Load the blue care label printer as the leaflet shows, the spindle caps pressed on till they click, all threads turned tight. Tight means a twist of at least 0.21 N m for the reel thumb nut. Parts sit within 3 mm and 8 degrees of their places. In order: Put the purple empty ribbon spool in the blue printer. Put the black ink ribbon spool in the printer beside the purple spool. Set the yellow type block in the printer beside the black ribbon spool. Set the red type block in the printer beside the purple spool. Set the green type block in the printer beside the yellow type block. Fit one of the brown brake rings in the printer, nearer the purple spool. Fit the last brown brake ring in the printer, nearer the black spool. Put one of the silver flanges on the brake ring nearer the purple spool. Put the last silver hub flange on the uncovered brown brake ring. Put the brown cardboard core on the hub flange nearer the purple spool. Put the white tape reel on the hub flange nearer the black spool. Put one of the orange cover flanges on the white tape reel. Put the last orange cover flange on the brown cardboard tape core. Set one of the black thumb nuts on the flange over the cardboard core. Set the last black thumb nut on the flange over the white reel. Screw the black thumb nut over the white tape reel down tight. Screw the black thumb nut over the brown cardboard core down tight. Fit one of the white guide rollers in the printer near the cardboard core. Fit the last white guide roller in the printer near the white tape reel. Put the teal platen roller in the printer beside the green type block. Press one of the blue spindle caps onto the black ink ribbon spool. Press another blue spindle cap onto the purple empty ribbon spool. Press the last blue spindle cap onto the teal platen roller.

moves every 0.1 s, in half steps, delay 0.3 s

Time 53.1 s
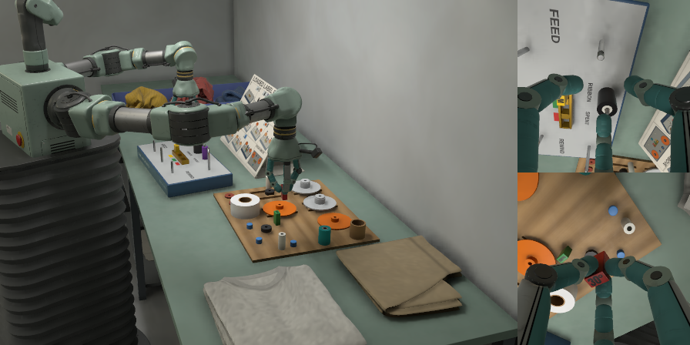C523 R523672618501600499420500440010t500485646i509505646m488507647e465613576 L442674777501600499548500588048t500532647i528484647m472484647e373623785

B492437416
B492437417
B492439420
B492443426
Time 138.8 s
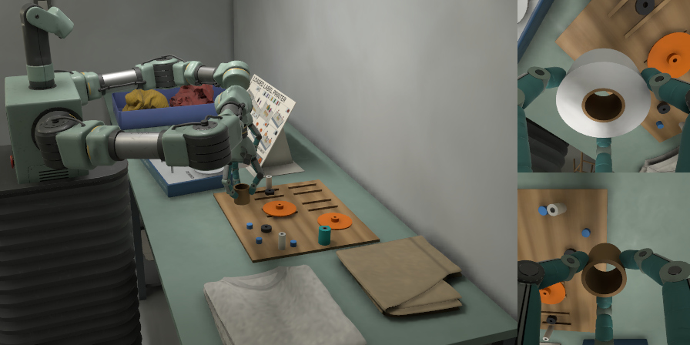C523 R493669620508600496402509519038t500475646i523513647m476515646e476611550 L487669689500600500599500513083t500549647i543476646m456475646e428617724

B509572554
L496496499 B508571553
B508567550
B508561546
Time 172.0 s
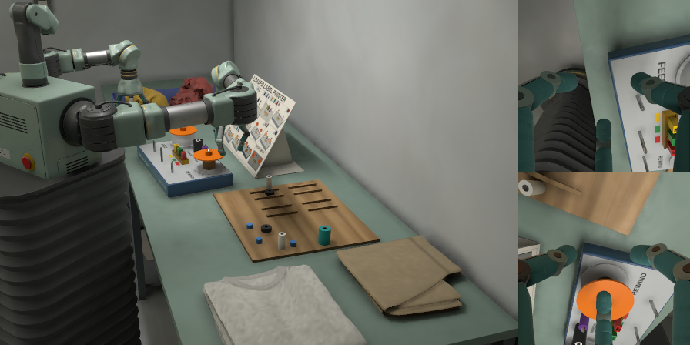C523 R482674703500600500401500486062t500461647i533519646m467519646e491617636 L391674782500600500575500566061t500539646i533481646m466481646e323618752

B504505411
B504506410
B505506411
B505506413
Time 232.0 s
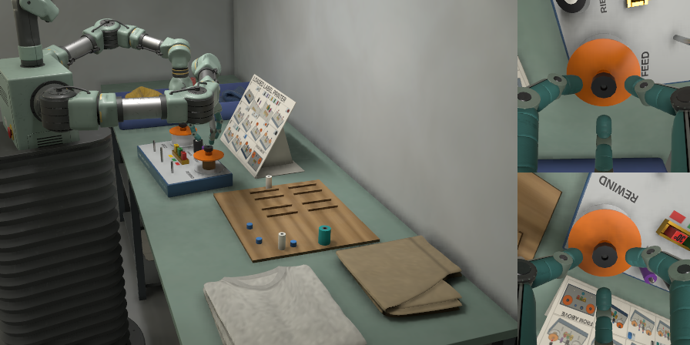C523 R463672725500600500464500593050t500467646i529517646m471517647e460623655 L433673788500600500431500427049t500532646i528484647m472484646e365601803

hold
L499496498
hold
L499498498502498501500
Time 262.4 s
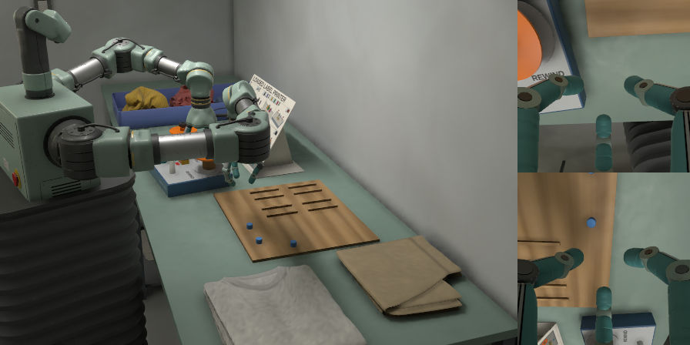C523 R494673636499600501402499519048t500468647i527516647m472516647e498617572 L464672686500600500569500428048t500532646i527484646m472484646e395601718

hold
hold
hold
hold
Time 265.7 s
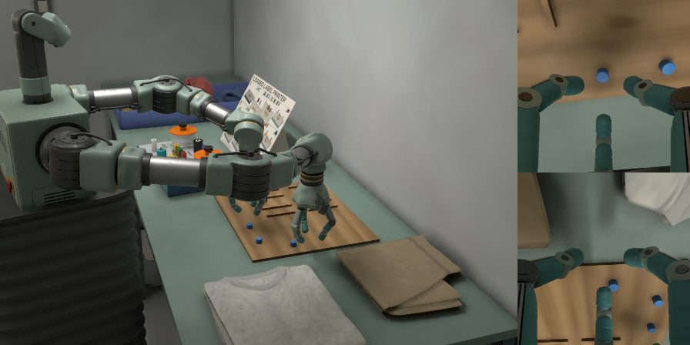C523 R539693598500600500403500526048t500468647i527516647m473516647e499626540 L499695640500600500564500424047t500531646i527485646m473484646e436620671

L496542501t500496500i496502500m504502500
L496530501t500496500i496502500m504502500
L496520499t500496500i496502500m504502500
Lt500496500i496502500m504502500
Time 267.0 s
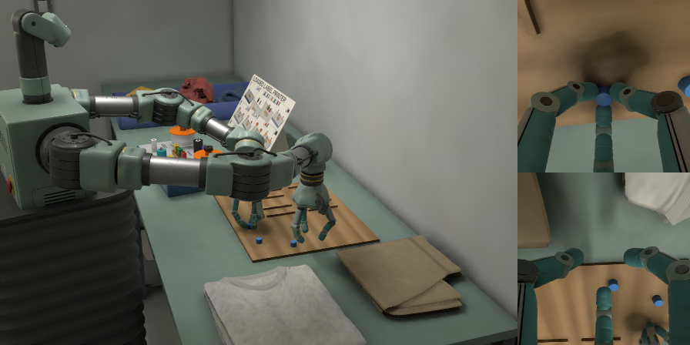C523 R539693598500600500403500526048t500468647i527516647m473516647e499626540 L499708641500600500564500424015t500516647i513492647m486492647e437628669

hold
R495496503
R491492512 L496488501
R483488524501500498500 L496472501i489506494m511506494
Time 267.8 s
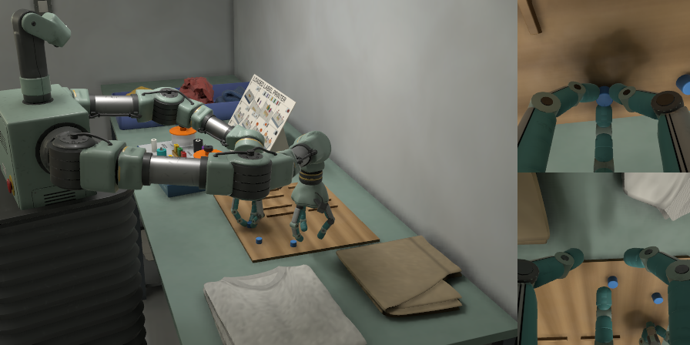C523 R538693599500600500403500526048t500468647i527516647m473516647e499626540 L499707641500600500564500424013t500515646i512493646m487493646e437628669

R465508561 L405450551
R469510554 L394472556
R477512539 L402492550
R485510525 L421504539
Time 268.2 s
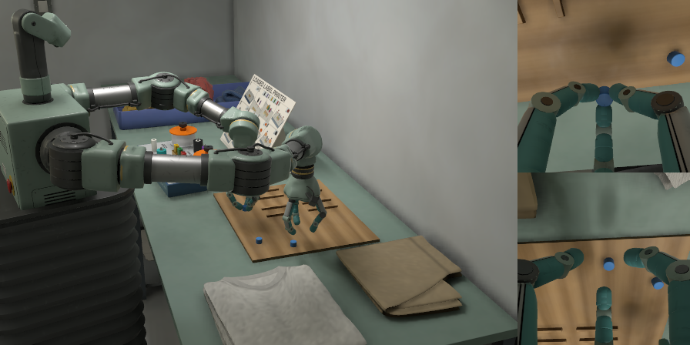C523 R534692607500600500403500526048t500468647i527516647m473516647e498626546 L495694643500600500564500424013t500515646i512493646m487493646e434618675

R491508512 L450508524
R495502505
hold
hold
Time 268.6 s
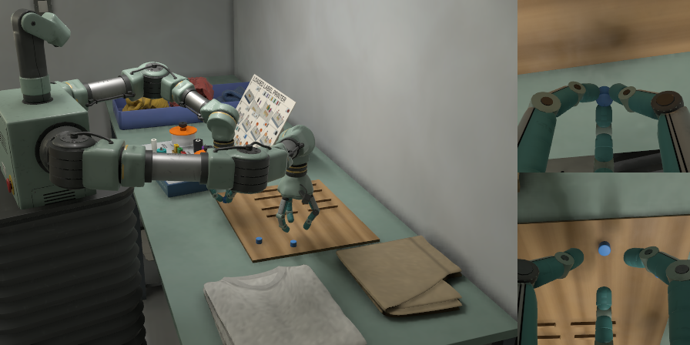C523 R530694615500600500403500526048t500468647i527516647m473516647e498628552 L481692651501600500564499423013t500515646i512493646m487493646e425614690

hold
hold
hold
R496496501
hold
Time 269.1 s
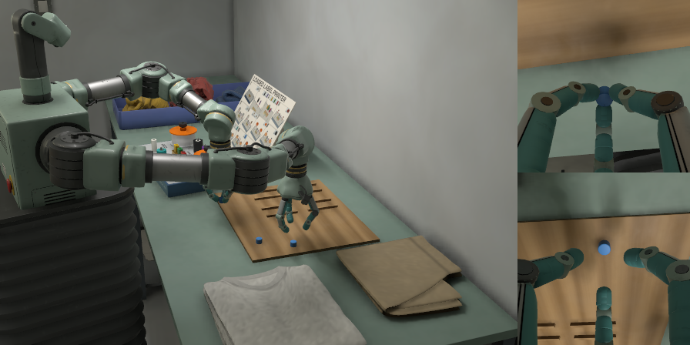C523 R530695616500600500403500526048t500468647i527516647m473516647e498628552 L478693652500600500564500424013t500515646i512493646m487493646e423614693

hold
R496514499t500506500i496498500m504497500 L486482513
R496532499 L476466529e476490527
R497550497t500506500i496498500m504497500 L459450551e457478546
R496554499t500506500i496497500m505497500 L449444567e444470555
R496550499t500506500i496497500m505497500 L441446580
R496542499t500506500i496497500m505497500 L438448585
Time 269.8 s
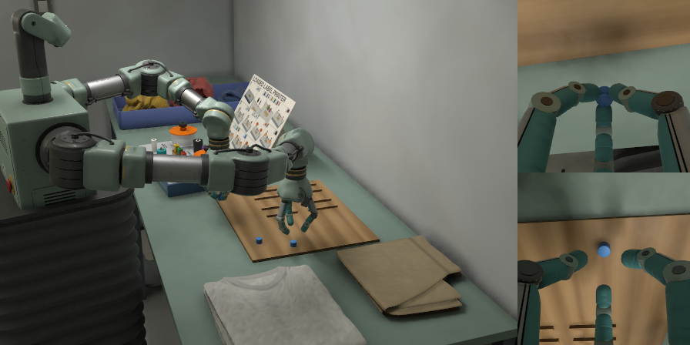C523 R530698615500600500403500526040t500473647i524514647m476514647e498629552 L476690654500600500564500424013t500515646i512493646m487493646e422613694

R496530499t500506500i496498500m505497500 L435450588
R496520499t500506500i495498500m505497500 L433452588
Rt500506500i495498500m505497500 L432456590
Rt500506500i495497500m505497500 L432458590
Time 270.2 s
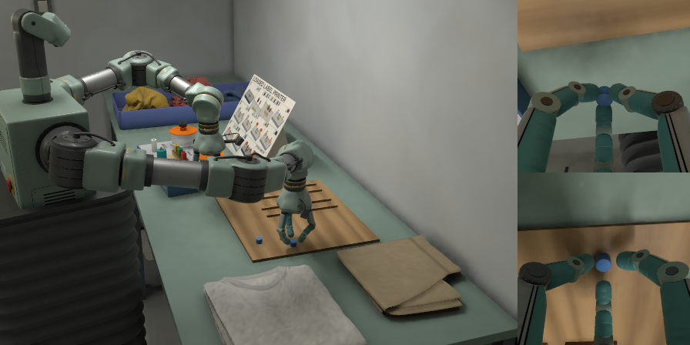C523 R529706615500600500403500526027t500481647i520511647m481511647e497634553 L468682666501600500564500424013t500515646i512493646m487493646e411608703

Rt500506500i496497500m505497500 L432462590
Rt500502499i499499499m502499499 L432464590
Rt500504497i494497496m506497496 L436472582
Rt500508495i489494494m511494493 L443480574
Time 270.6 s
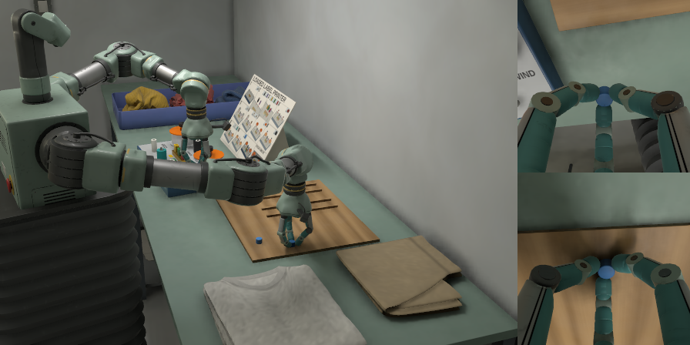C523 R529708615500600500403500526016t500487647i515509647m486508647e496636554 L458676680501600500564500424013t500515646i512493646m487493646e398603712

Rt500510495i487492493m513493493 L458490557
R499498498 L471498540
L482502522
R499496498i487493494
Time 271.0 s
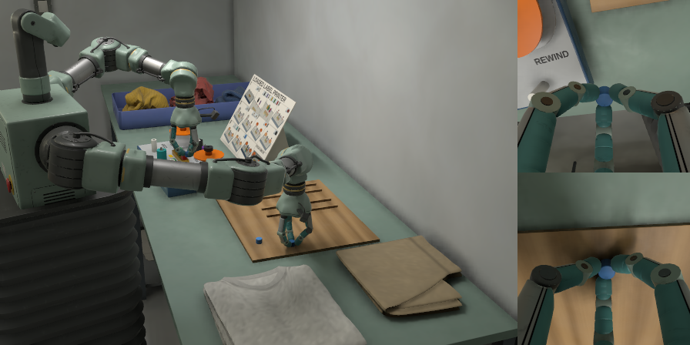C523 R529708616500600500403500526013t500488646i515509646m487507646e496636554 L448672693500600500564499424013t500515646i512493646m487493646e384601718

R499488498 L496498501502500501500
R499472498
R499438498
R494408500 L499498498
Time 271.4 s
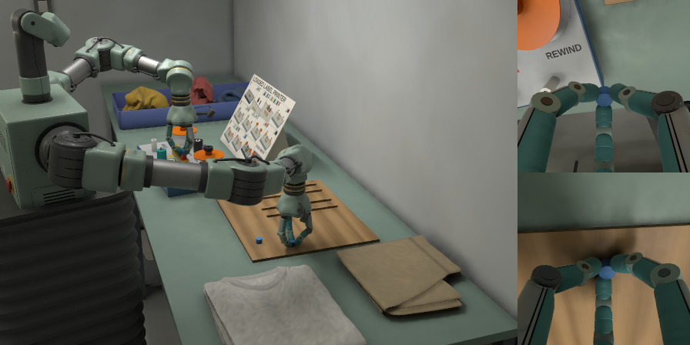C523 R529708616500600500403500526013t500489646i515508646m487507646e496636554 L445672697500600500564500424013t500515646i512493646m487493646e379601720

R478394519
R456398542
R429408572
R408416595
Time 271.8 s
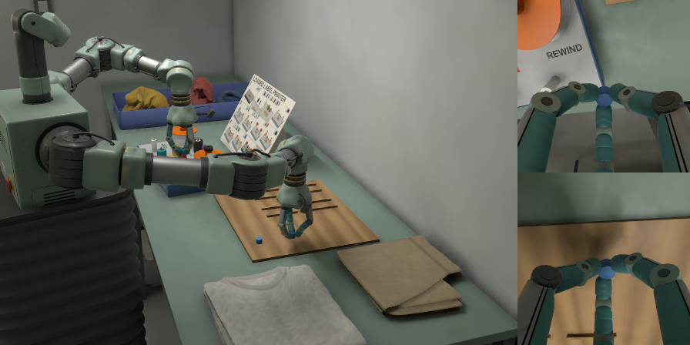C523 R529699616501600500403501526013t500489646i515508646m487507646e497632553 L445672697500600500564500424013t500515646i512493646m487493646e379601720

R396422611
R390426616
R385432618
R386438616
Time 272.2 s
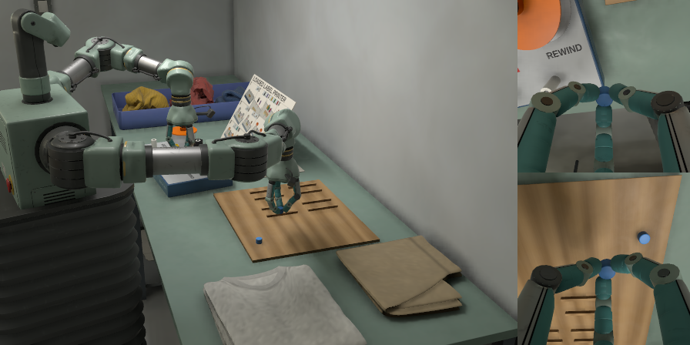C523 R519685626501600500403501526013t500489646i515508646m487507646e497623557 L445672697500600500564500424013t500515646i512493646m487493646e379601720

R394448610i487494493m512494494e455484614
R405460599e453490605
R426478575e460500580
R447492552e468498558 Lt500491496m510507495
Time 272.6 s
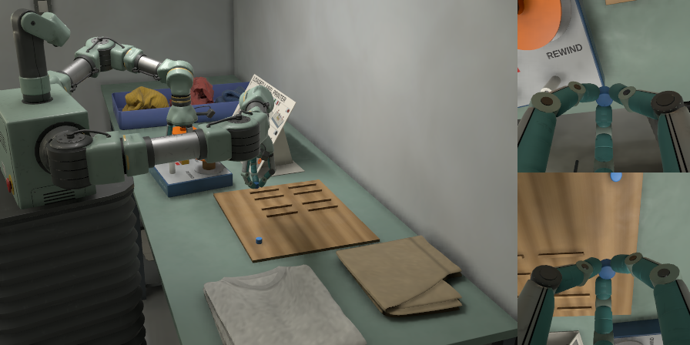C523 R504676643501600500403501526013t500489646i515508646m487507646e493617572 L445672697500600500564500424013t500515646i512493646m487493646e379601720

R470500527e480500534
R485500510e489502518
Re495506511
hold
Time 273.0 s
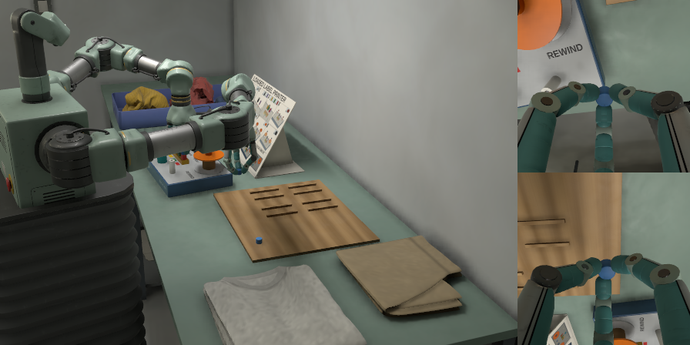C523 R491672657501600500403501526013t500489646i514509646m487507646e487615586 L445672697500600500564500424013t500515646i512493646m487493646e379601720

hold
hold
Rt500508496m513495493
Lm511506494
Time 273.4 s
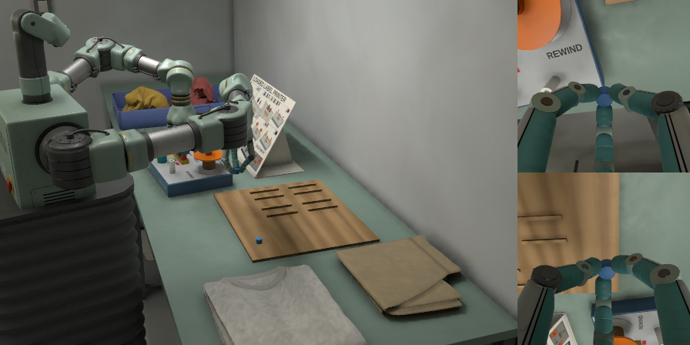C523 R489672658500600500403501526013t500489646i514509646m487507646e486616588 L445672697500600500564500424013t500515646i512493646m487493646e379601720

hold
L499496496
R502498494
L502496494
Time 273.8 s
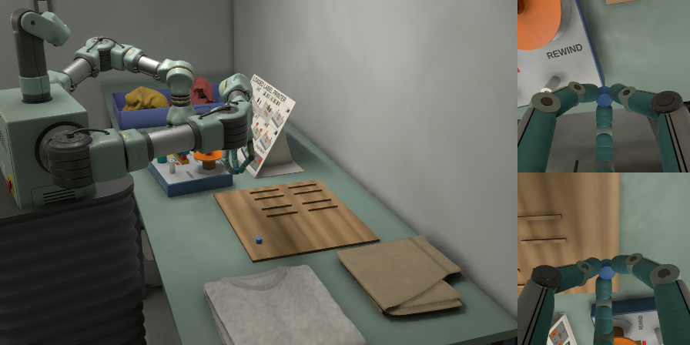C523 R489672658500600500403501526013t500489646i514509646m487507646e486616588 L445672697500600500564500424013t500515646i512493646m487493646e379601720

hold
hold
hold
hold
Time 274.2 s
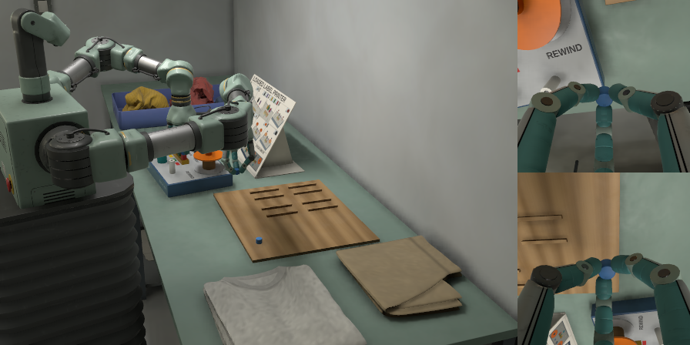C523 R490672658501600500403500526013t500489646i514509646m487507646e486616587 L445672697500600500564500424013t500515646i512493646m487493646e379601720

B500502500
B501507500
B503516500
B505525499
R495498505 B507535499
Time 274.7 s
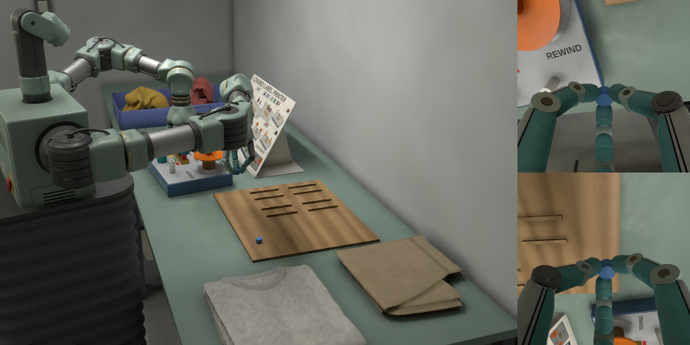C523 R490672658500600500403500526013t500489646i514509646m487507646e486616587 L445672697500600500564500424013t500515646i512493646m487493646e380601720

L494500507 B508543499
B509550499
B510556499
B512561499
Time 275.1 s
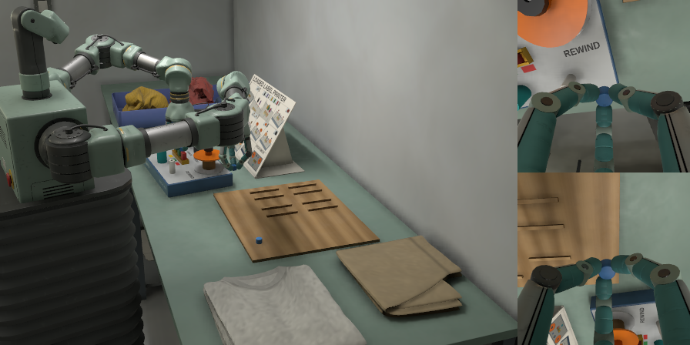C523 R486672668500600500403500526013t500489646i514509646m487507646e483616596 L442672707500600501564501423013t500515646i512493646m487493646e377601728

B512565499
Li490506494m512506493 B513568498
B513569498
B513569499
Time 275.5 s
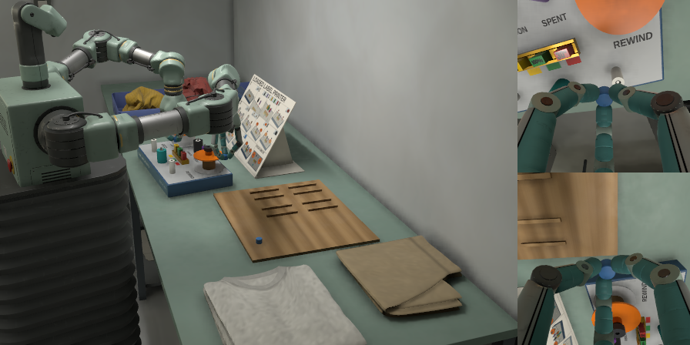C523 R479672686500600500403500526013t500489646i514509646m487507646e476616616 L435672725500600501564500423013t500515646i512493646m487493646e370601749

B512567499
B512564499
B511560499
B510555499
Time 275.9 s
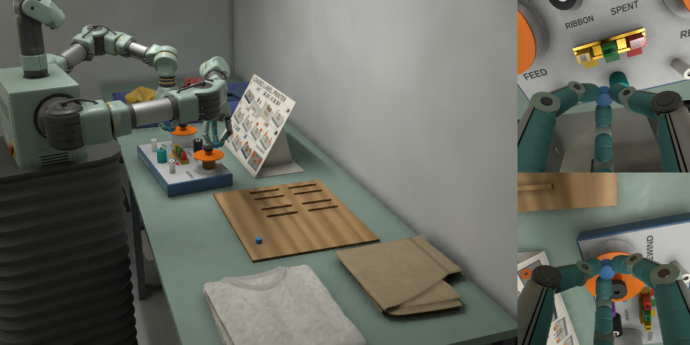C523 R469672716500600500404500526013t500489646i514509646m487507646e466616641 L426672755500600500564500423013t500515646i512493646m488493646e361601775

B509548499
B508540499
B506532499
Lm510507494 B504524499
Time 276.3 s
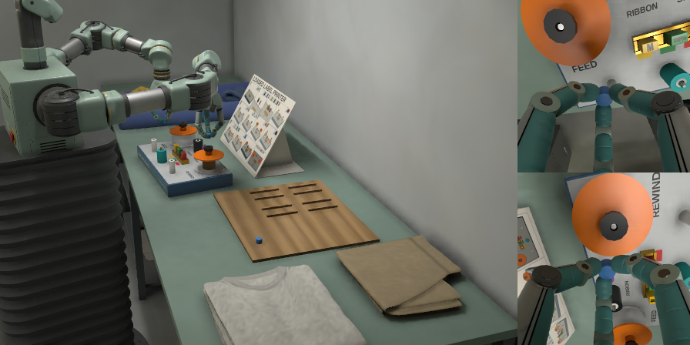C523 R463672735501600500404501527013t500489646i514509646m487507646e458616664 L419672775500600500564500423013t500515646i512493646m488493646e354601798

L500496494 B502514500
hold
hold
hold
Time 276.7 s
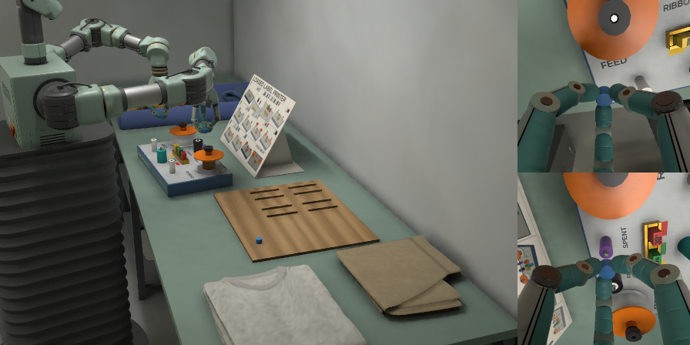C523 R458672749501600500404501527013t500489646i514509646m487507646e454616676 L414672788500600500563500423013t500515646i512493646m488493646e350601811

hold
hold
hold
hold
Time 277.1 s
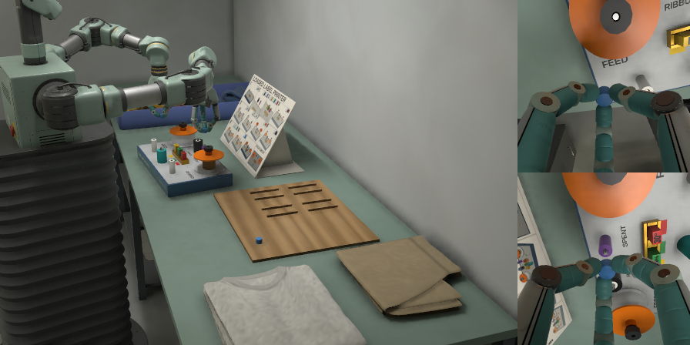C523 R458672748500600500404500527013t500489646i514509646m487507646e454616678 L414672788500600501563500423013t500515646i512493646m487493646e349601812

hold
hold
hold
hold
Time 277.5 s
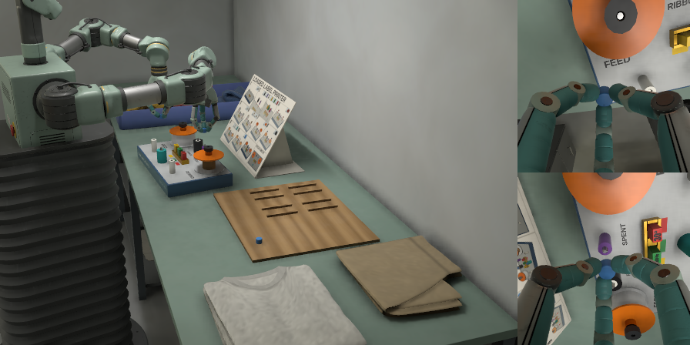C523 R458672749501600500404501527013t500489646i514509646m487507646e453616679 L414672789500600500563500423013t500515646i512493646m487493646e349601812

hold
Ri485492492m514495493
R499500498502500501500t501511495i483490490m516493492
R498504499504500501500m516493491
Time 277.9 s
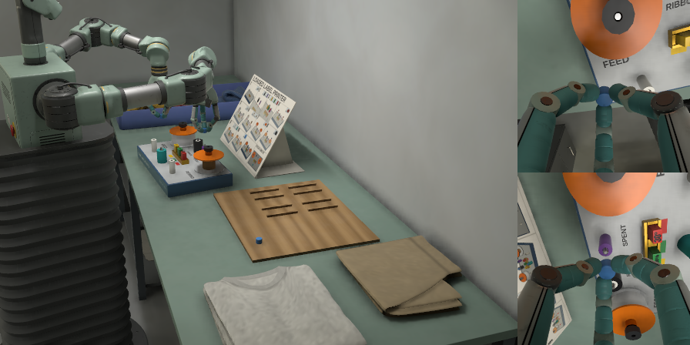C523 R458672749500600500404500527013t500489646i514509646m487507646e453616678 L414672788500600500563500423013t500515646i512493646m487493646e349601812

R498508499506500502500t501511494
R498512501508500500500
R499512502508500500500
R499512504508500500500
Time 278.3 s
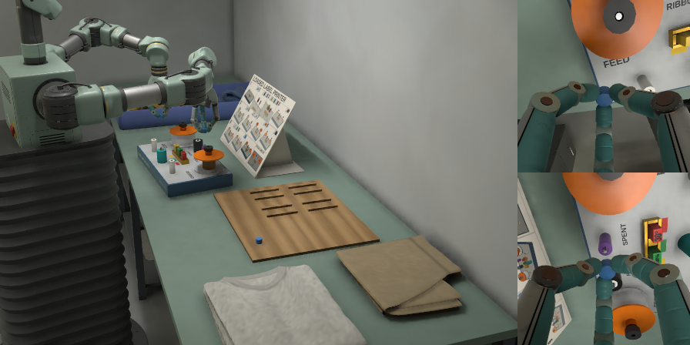C523 R458672749500600501404500527012t500489646i514508646m488508646e453616678 L414672789500600500563500423013t500515646i512493646m487493646e349601812

R497512503508500502500t501510495i482491489
R498512501
R498512499504500501500
R499514498
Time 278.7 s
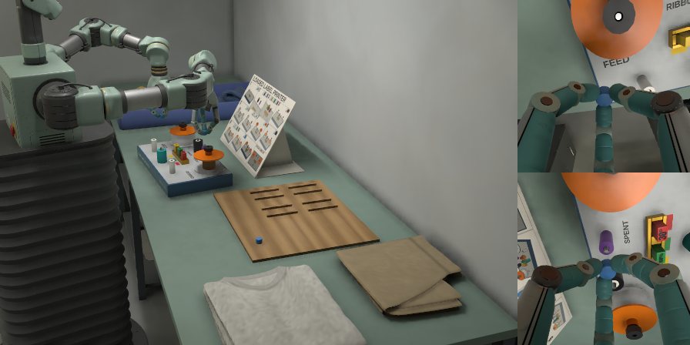C523 R458675750500600505404499527012t500490646i515508646m488508646e454619677 L414672789500600500563500423013t500515646i512493646m487493646e349601812

R499514498
R499514496
R499514496t501510495i482492490
R499514496
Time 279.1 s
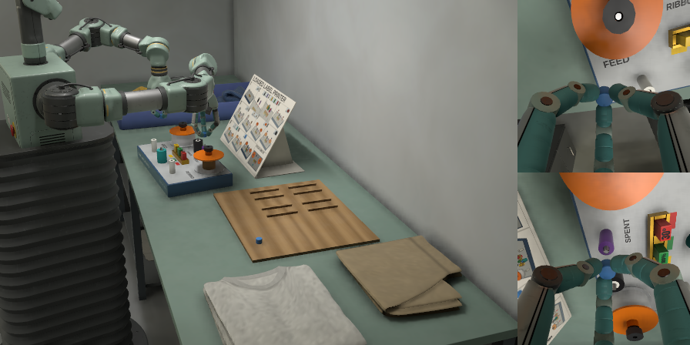C523 R458677751499600507404497527012t500490646i514508646m488508646e455621676 L414672789500600500563500423013t500515646i512493646m487493646e349601812

R499514498
R499514498 Li489505495
R499512498
R499510498
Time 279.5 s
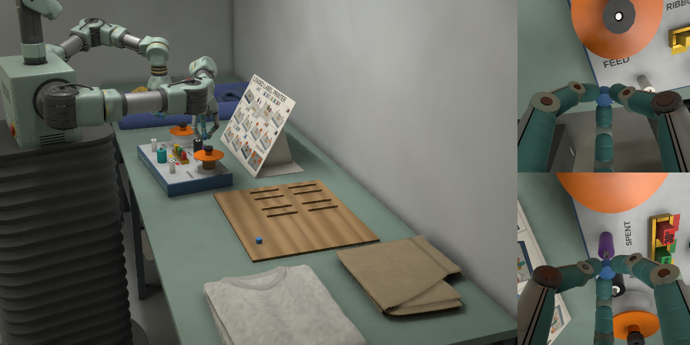C523 R458680751499600507404497527012t500490646i514508646m487508646e455623676 L414672789500600500563500423013t500515646i512493646m487493646e349601812

R499506498
R499506498
R499508496
R499512496
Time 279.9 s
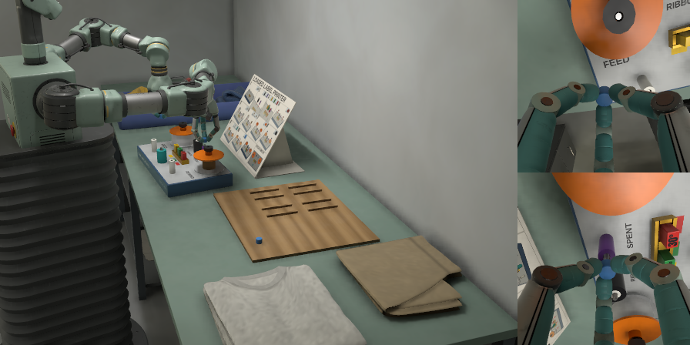C523 R458682751499600507404497527012t500490646i514508646m487508646e454625676 L414672789500600500563500423013t500515646i512493646m487493646e349601812

R499512496
R499514498
R499514498t501510495i482493490m517492491
R499514498
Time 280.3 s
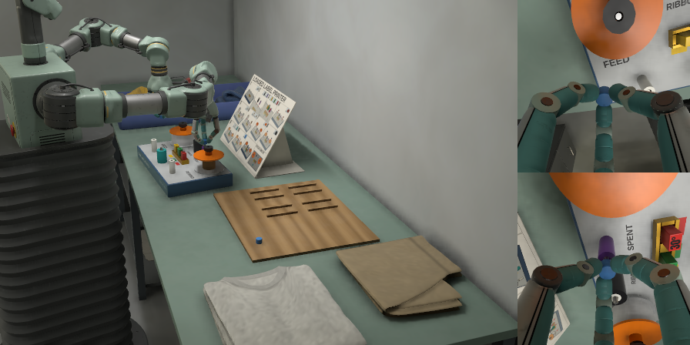C523 R458684751499600507404497527012t500490646i514508646m487508646e454626676 L414672789500600500563500423013t500515646i512493646m487493646e349601812

R499514498
R499512498
R499516498
R499518498
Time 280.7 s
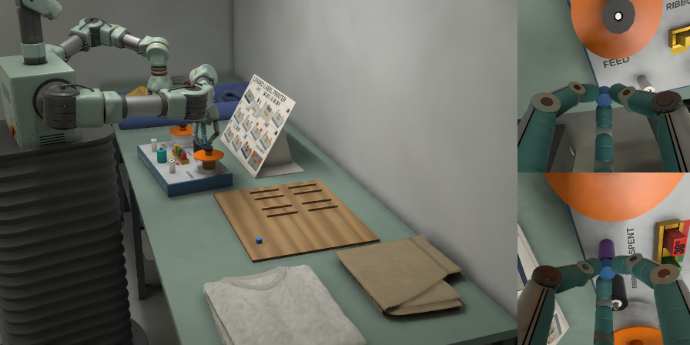C523 R458686751499600507404497527012t500490646i514509646m487508646e454627676 L414672788500600500563500423013t500515646i512493646m487493646e349601812

R499520498
R499520498
hold
R501498498500500500500
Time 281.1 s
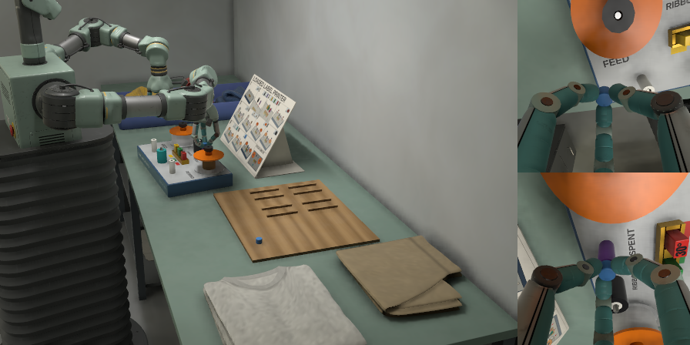C523 R458687751499600507404497527012t500490646i513509645m487507646e454628676 L414672788500600500563500423013t500515646i512493646m487493646e349601812

hold
R499494498t501510495i484490491m517493491
R499496498 Li490507494m511506494
hold
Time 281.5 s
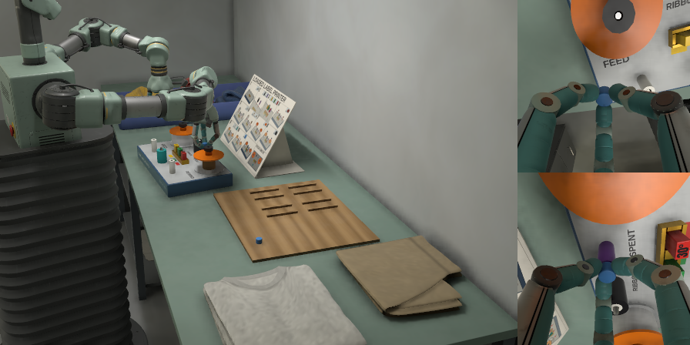C523 R458688751499600507404497527012t500489646i513510645m487507646e454629676 L414672788500600500563500423013t500515646i512493646m487493646e349601812

hold
R499498498t500507496i489493494m512496494
Rt500502499i497498499m503499499
R499490498t500499500i501501500m499500500
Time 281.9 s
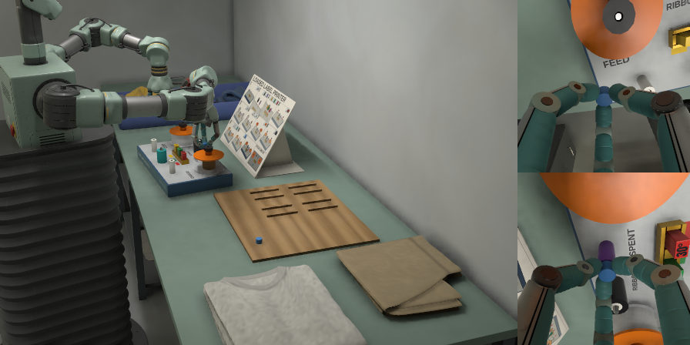C523 R458687751499600507404497527012t500489646i513510646m487507646e454628676 L414672789500600500563500423013t500515646i512494646m487493646e349601812

R499478498t500498500i502501500m498501500
R499462498t500497500i502502500m497502500
R500444492t500493500i504502500m496503500 L506496493
R509422465498500499500t500484500i513506500m489507500 L538484473
R521406431496500499500t500484500m488507500 L579476447
R539412386494500498500i508503500m491505500 L621480421i489505494
